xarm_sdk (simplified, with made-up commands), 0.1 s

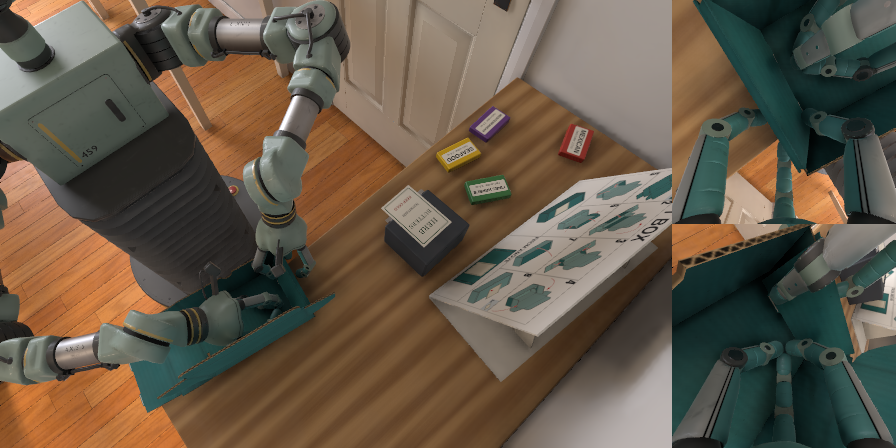R 590 50 19, 18 73 -65, 89 16 42, 5, tips 0 -9 146, 10 6 146, -10 6 147. L 543 121 27, 16 -22 -96, -16 -97 20, 42, tips 0 31 147, 25 -14 146, -24 -14 146. Base. Camera 854 57 804, -37 23 -90, 65 76 -7
right.set_servo_cartesian([590.1, 49.8, 18.9, 147.1, -38.7, 122.1])
right.set_gripper_position(30)
right.move_thumb(0.0, -9.4, 145.6)
right.move_index(9.6, 5.5, 146.3)
right.move_middle(-9.6, 5.6, 146.7)
left.set_servo_cartesian([543.3, 120.7, 26.5, 168.3, -10.8, -7.0])
left.set_gripper_position(253)
left.move_thumb(0.0, 30.9, 146.6)
left.move_index(24.6, -14.3, 146.4)
left.move_middle(-24.5, -13.9, 146.1)
base.move(0.0, 0.0, 0.0)

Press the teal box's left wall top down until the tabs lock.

right.set_servo_cartesian([588.6, 49.2, 4.0, 148.8, -38.4, 121.1])
right.set_gripper_position(165)
right.move_thumb(0.0, -30.2, 152.4)
right.move_index(9.7, 5.4, 146.3)
right.move_middle(-21.4, 9.0, 151.3)
left.set_servo_cartesian([544.1, 119.5, 24.5, 175.9, -10.9, -8.6])
left.set_gripper_position(247)
left.move_thumb(0.0, 29.0, 146.0)
left.move_index(24.5, -14.3, 146.5)
left.move_middle(-24.3, -13.9, 146.1)
base.move(0.1, 0.0, 0.0)
